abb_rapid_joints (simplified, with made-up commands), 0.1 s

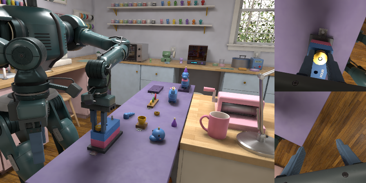R joints 87 77 -93 110 -93 85 -10, 404 -381 959, 1 0 -100, 68 -74 1, 70. L joints 80 -7 -98 76 81 -81 -7, 401 -121 886, 0 -1 -100, -100 3 0, 27. Torso joints 426. Base. Camera 732 -670 1212, -31 90 -29, 94 34 3
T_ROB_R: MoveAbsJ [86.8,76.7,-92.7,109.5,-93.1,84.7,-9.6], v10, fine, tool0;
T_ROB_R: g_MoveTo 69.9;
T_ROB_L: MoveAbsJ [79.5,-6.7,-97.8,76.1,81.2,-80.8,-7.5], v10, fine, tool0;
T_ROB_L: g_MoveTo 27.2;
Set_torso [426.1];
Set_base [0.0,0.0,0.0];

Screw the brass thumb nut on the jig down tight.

T_ROB_R: MoveAbsJ [86.9,76.7,-92.6,109.6,-93.1,84.7,-9.5], v10, fine, tool0;
T_ROB_L: MoveAbsJ [79.9,-6.7,-98.5,76.4,81.4,-80.6,-34.5], v30, fine, tool0;
T_ROB_L: g_MoveTo 19.4;
Set_base [-0.1,0.0,0.0];
